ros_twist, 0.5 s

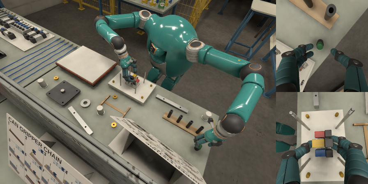R 424 62 100, -15 46 -87, 95 30 -1, 44, tips 0 -30 145, 12 31 146, -12 31 146. L 417 609 76, 0 0 -100, -73 68 1, 46, tips 0 32 145, 12 -31 146, -12 -31 147. Base. Camera 862 527 765, -45 -42 -79, -75 66 8

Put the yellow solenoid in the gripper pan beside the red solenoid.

right_twist: {linear: {x: 0.002, y: 0.001, z: -0.015}, angular: {x: 0.00, y: 0.00, z: 0.00}}
right_gripper: {position: 0.029}
right_thumb: {thumb_x: 0.000, thumb_y: 0.000, thumb_z: 0.000}
right_index: {index_x: 0.000, index_y: 0.000, index_z: 0.000}
right_middle: {middle_x: 0.000, middle_y: 0.000, middle_z: 0.000}
left_twist: {linear: {x: 0.000, y: 0.000, z: 0.000}, angular: {x: 0.00, y: 0.00, z: 0.00}}
left_gripper: {position: 0.046}
left_thumb: {thumb_x: 0.000, thumb_y: 0.000, thumb_z: 0.000}
left_index: {index_x: 0.000, index_y: 0.000, index_z: 0.000}
left_middle: {middle_x: 0.000, middle_y: 0.000, middle_z: 0.000}
cmd_vel: {linear: {x: 0.000, y: 0.000}, angular: {z: 0.000}}
